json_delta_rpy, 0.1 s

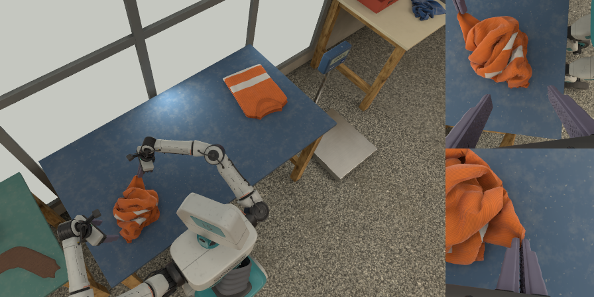R 586 54 92, 10 33 -94, 96 -29 0, 3. L 363 313 259, 8 -33 -94, -97 -23 0, 90. Base. Camera -229 217 1684, 37 -32 -87, -62 -79 3

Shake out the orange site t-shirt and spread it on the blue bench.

{"right": {"position": {"x": 2.8, "y": -4.9, "z": 5.7}, "rotation": {"roll": 0.3, "pitch": 0.2, "yaw": 0.2}, "grip": 0.00}}
